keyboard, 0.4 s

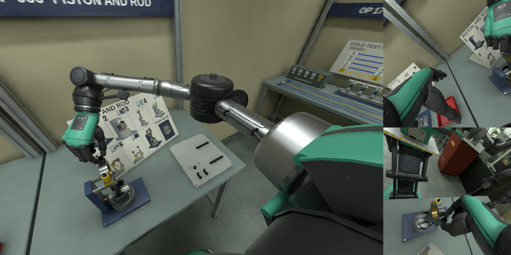R -271 348 268, 1 100 0, -14 1 -99, 4, tips 15 34 125, 16 61 126, 6 44 75, -10 40 66, -22 39 59. L -436 270 91, 0 100 0, 54 0 -84, 96, tips 15 12 123, 21 -106 124, 4 -106 125, -13 -107 122, -28 -104 102. Base. Camera 583, 1 65 76, 100 -2 0

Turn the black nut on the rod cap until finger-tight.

R> a1 e21 x4 thumb 1 7 -2 index 2 -7 -2 middle 0 0 -1
